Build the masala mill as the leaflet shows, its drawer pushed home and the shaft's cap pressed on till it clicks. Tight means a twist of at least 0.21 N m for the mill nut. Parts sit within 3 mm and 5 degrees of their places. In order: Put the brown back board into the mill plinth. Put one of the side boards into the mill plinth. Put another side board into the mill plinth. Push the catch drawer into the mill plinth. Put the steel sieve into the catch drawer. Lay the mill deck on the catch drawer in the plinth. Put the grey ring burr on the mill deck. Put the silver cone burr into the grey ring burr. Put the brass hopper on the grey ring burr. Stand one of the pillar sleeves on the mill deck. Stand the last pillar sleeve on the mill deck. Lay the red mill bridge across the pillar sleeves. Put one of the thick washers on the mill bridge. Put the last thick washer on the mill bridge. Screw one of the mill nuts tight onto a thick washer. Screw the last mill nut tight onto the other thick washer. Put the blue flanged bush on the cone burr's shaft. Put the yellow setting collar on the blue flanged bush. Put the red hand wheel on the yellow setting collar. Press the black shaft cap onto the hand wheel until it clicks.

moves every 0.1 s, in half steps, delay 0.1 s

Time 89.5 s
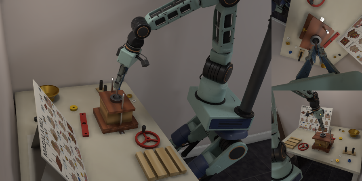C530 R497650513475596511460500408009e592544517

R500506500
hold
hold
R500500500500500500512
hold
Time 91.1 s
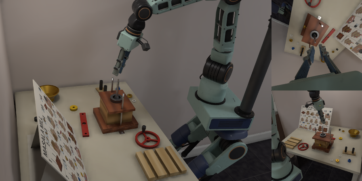C530 R494629514474596510451496413021e596543522

R427488526480558507540
R412522530477568510540
R404544536474576512540
R401554538471578512540
R396556539468582511540
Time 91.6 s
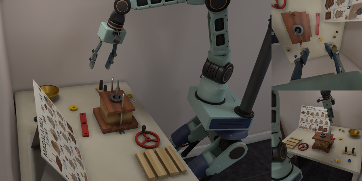C530 R470634523471596505411475463082e576551510

R395556540468582511540e405558474
R396556539468582511536
R395556537466582511500
R396556539464580510500
R395556540463582508500
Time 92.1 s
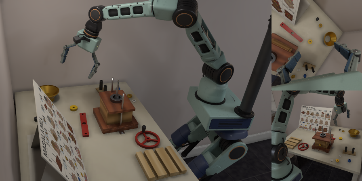C530 R443649533466594500415469543132e550569509

R395556540463580508500
R400554536465576507500
R404552536465574507500
R414548533466564505500
R429544526474552505500
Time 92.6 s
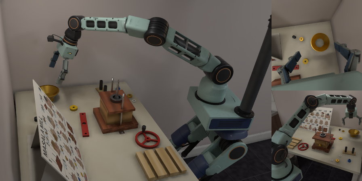C530 R417663543460592495466490594132e529595522

R451548518481536505500
R470554510488522504500
R485544507494510502500
R494530502
R498514501500500503500
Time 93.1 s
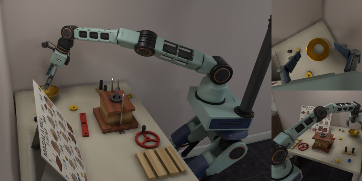C530 R410675546458591494485500599132e524608529

R500506500
hold
hold
hold
hold
R500516500
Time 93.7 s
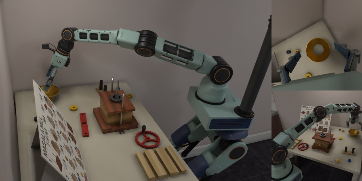C530 R410676546457590494485499599132e524607528

R499532498e496518491
R499544498
R500544500
R500534503
R500524500
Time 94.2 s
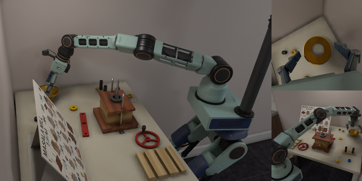C530 R409686546457590494485500599132e523611527

R500514500
R500504500
hold
R500498500500500500472
hold
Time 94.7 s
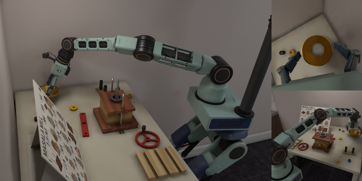C530 R409687546457590494485500599130e523612527

hold
hold
hold
hold
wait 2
R500478500
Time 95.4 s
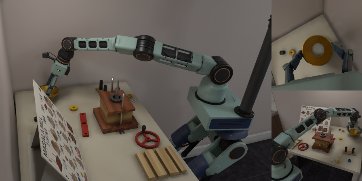C530 R409687546457590494485500599116e523612527

R506454498502498499500
R526434491502492499500
R548428481500484497500
R574422471502476496500
R590420466502470493500e555396460
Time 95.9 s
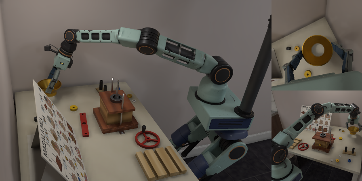C530 R416673544459591491476499597116e530594521

R598422463502468493500e560404467
R599424465502468493500
R602422465501468494500
R602420465501466494500
R597422466499466496500
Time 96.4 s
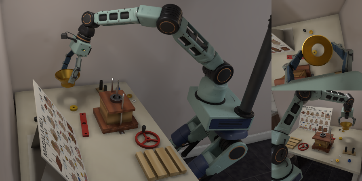C530 R443652534465592482449498586116e549568515

R597422466499468496500
R597422466499468496500e576442505
R596422464498466497500e580448509
R595424466497468500500e582452518
R594426468497470500500
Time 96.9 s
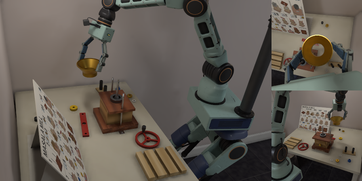C530 R469631524473592471426499567116e572551517

R590436469497470500500
R581454471497472500500
R577490472497474500500
R572524475497476500500
R548556484497484500500
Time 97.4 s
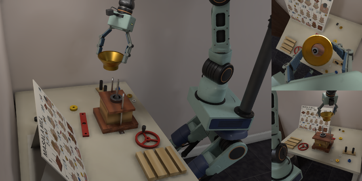C530 R492621515480591463411499546116e592543525

R524578492497490500500
R509586498
R503584500
R501574502
R501566502
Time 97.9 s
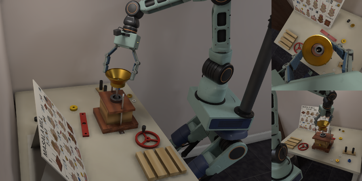C530 R497643513483590461408500539116e586545523

R500550500
R500532500
R501514502
R501502502
hold
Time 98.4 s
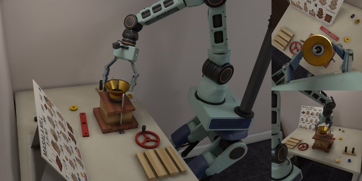C530 R497653513483590461408500540116e583546522

hold
hold
R500502500
R500506500
R500510500e494502489
R500510500
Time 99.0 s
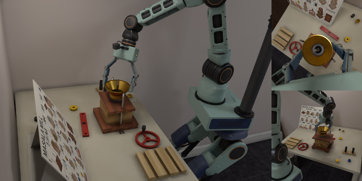C530 R497654513483590461408500540116e582547521

R500510500
R500510500
R500510500
R500510500
R500510500
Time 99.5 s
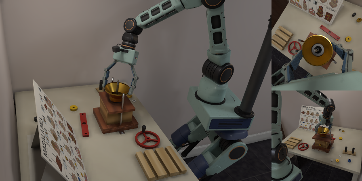C530 R497657513483590461408500540116e580547520

R500510500
R501508502
hold
R500500500
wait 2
R500500500500500500511
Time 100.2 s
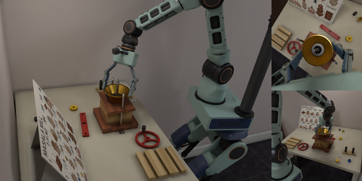C530 R497659513483590461408500540116e579548519

hold
hold
hold
hold
hold
R500478500
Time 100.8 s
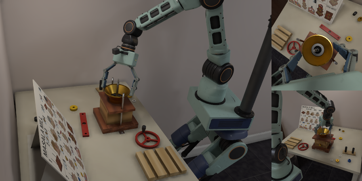C530 R497659513483590461408500540127e579548519

R500454500
R500430500
R500416500
R498410501
R498408507502502499460
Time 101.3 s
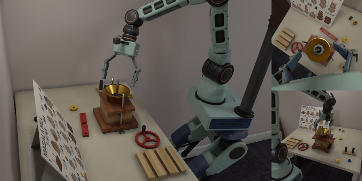C530 R497642513483590461408499540127e589544524

R492422526504508495460
R484438548506514491460
R474474565507518487460
R471508577509522486460e445518477
R468540587511526484460
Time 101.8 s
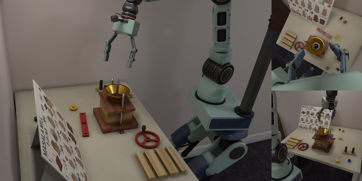C530 R493627525485593468414504550089e584545523

R469560591513528485460
R467570595515530486466
R466572597516530488500
R466570597516530488500
R467570595516532491500e418554498
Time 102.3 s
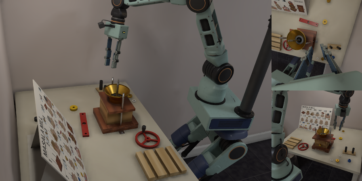C530 R485644550492598482431508572034e562556521

R467570595516532491500
R467570595517530492500
R470564586515526493500
R475558572515524496500
R482556552512518499500
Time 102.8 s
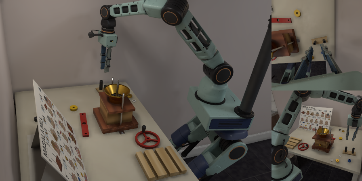C530 R477662575499600496454503589034e543572525

R489552528507510500500
R497544512
R498530501e490514493
R500514500
hold
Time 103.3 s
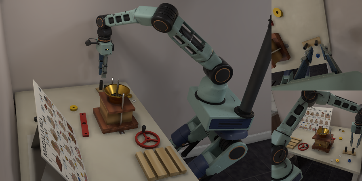C530 R475673581500600501460499592034e539578526

hold
hold
hold
R500516500
R500534497
R499544498
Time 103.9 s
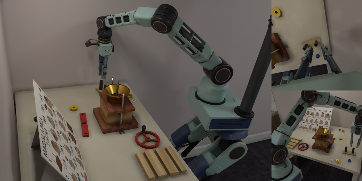C530 R475676581499600501460499592034e538579525

R500542500
R501534502
R500522500
R500510500
hold
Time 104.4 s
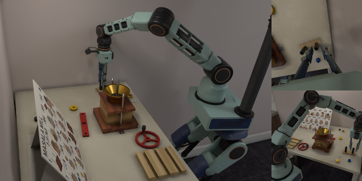C530 R475684581499600501460499592034e536581526

R500500500
R500500500500500500474
hold
hold
hold
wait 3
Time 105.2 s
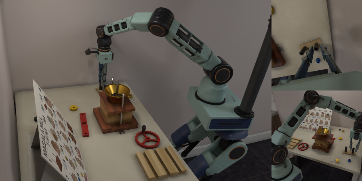C530 R475685581499600501460499592019e536581526

hold
hold
hold
R500478500
R500454497500498500500
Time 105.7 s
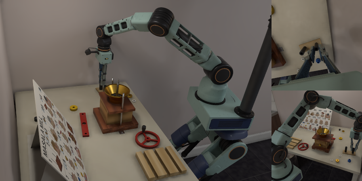C530 R475684581500600501460499592017e537581526

R503434488500490500500
R509424473500482500500e531462481
R515414453500468500500e542452473
R518406438500456500500e555444473
R522404433500450497500e560444477
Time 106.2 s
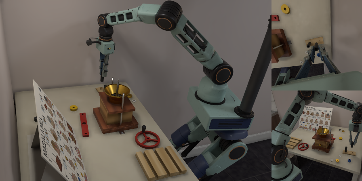C530 R477664573498600501443498582017e547568521

R523402432500448497500e562448483
R523402432499448498500e562452488
R523404432499448498500
R522406433499450498500
R520412434500452497500
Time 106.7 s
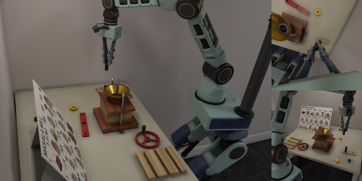C530 R483637555498600501411498546017e565555517

R522430433500450497500
R522454433499450498500
R521490431499450498500
R520522437500454500500
R515544453500466500500e519494488
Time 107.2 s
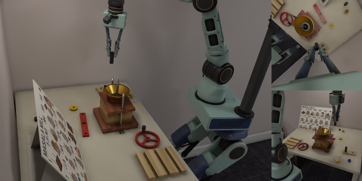C530 R489626536499600501400499502017e576550517

R509548473500480500500
R504542489
R500530497
R500514500
R500504500
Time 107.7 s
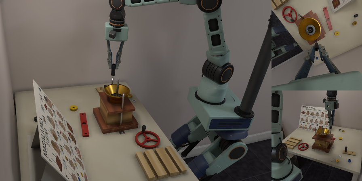C530 R490636531499600501401499489017e576550515

hold
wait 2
R500502500
R500506500
R500510500
R500510500
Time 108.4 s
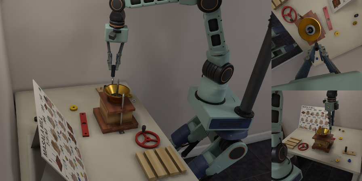C530 R490637531499600501401499489017e576550515

R500508500
R500508500
R500510500
R500510500
R500506500
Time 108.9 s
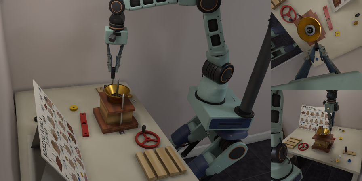C530 R490640531499600501401499489017e575550514

hold
hold
R500518500
R500536500
R500546500
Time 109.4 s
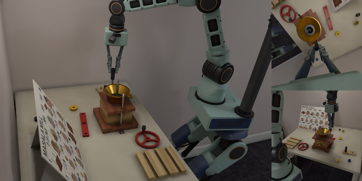C530 R490643531499600501401499489017e574551514

R500548500
R500548500498500501500
R500546500
R500536500e487510490
R499526498
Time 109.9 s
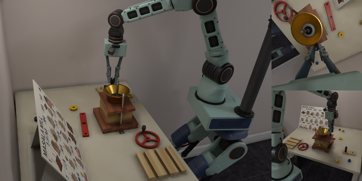C530 R490656531499600500401499489017e570553512

R500512497
R500504500
hold
hold
R500500500500500500512
hold
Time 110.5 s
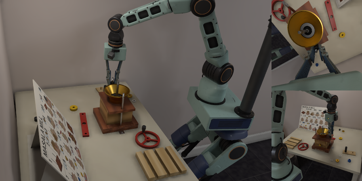C530 R490658531499600500401499489017e570554512

hold
hold
R500500500
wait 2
R500478500
R500454500
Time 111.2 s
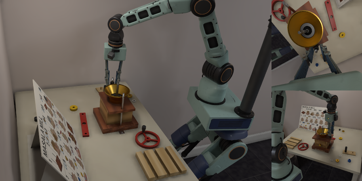C530 R490658531499600500401499489029e570553512

R500430500
R498418504500498500500
R494420522499494498500
R487432543499490498505
R480462566502486499500
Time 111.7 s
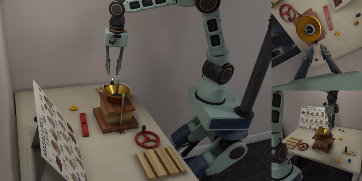C530 R489638534498600500401498486029e574550517

R477498575502482499500e464514512
R479538571500482500500e457520510
R481568565500484500500
R482590562500486500500
R482598562500486500500
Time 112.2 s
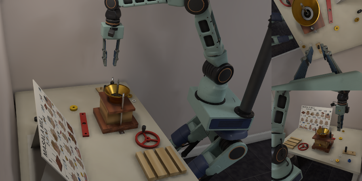C530 R484645553499600500404500471034e562556521

R485594557501486502500
R488584550501488502500
R491572537501492502500e463528511
R493558523501494502500
R496542511
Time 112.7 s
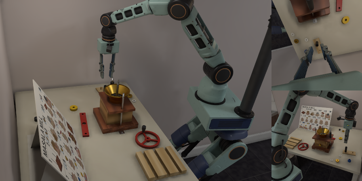C530 R481668566500600500408500461034e551564526

R499530506
R500516500
hold
hold
hold
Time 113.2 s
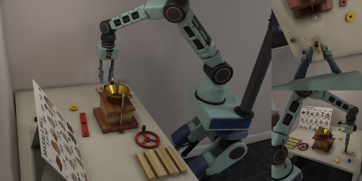C530 R481673567499600501408500460034e549566526

hold
R500516500
R502532499
R502544499
R500542500
R498532501
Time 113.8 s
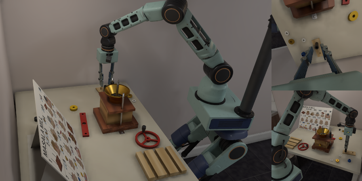C530 R481680567500600501408500460034e546568527

R500522500
R500510500
hold
hold
R500500500500500500474
hold
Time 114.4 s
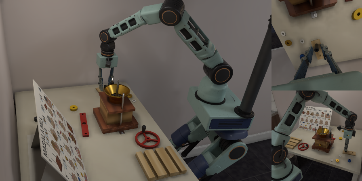C530 R481684567499600501408500460034e545569527

hold
hold
hold
hold
hold
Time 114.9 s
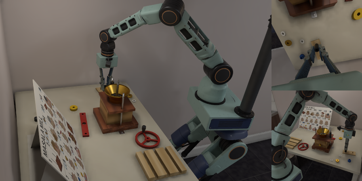C530 R481685567499600501408500460017e545569527

hold
R500478500e508492494
R500452497e518482491
R505428484e533470487
R511414469e545462483
R517402449e556454478
